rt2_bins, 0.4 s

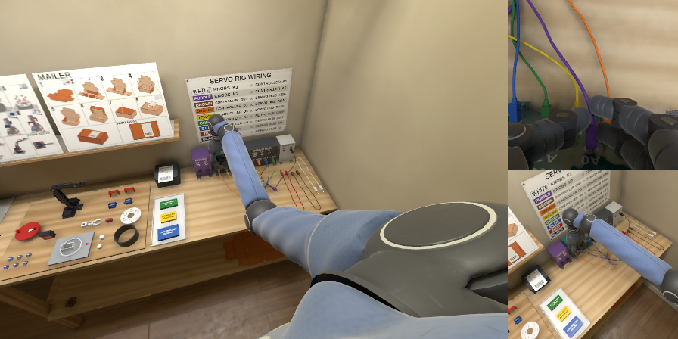R 949 -390 103, 0 0 -100, 33 95 0, 0, tips 0 -14 175, 15 5 176, -15 12 178. Base. Head -34 45. Camera 123 -50 944, 59 -39 -71, -55 -83 0

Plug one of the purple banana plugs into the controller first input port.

0 129 128 127 128 128 128 255 128 128 128 128 128 128 128 128 128 128 128 128 128 128
